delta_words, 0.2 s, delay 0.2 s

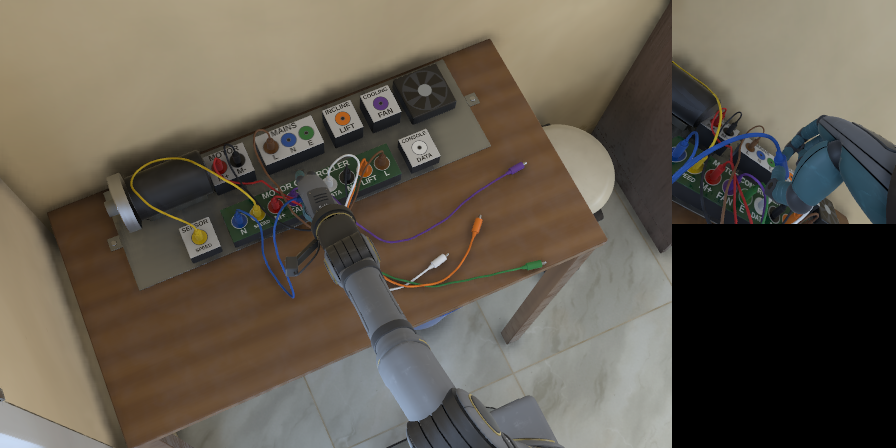R -63 1262 519, -19 93 32, -25 -36 90, 3, tips 15 27 90, 15 49 91, 5 37 53. Base. Camera 1424, -1 94 35, 100 1 0

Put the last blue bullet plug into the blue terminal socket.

R left 16 up 4 away 74 tipnear 6 cw 3 tipleft 19 close 3t501511495i502489493m500500499 B500500500
